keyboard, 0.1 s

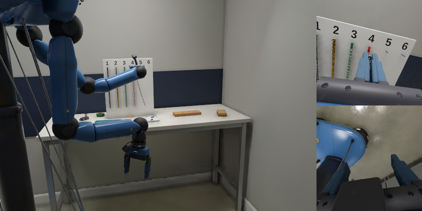R -113 556 1024, -10 99 -11, 92 5 -39, 94. L -165 116 1672, -25 -6 97, 97 -4 25, 8. Base. Camera 1283, 0 23 97, 100 2 0

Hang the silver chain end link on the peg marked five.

L> d11 w15 k1 j1 x8
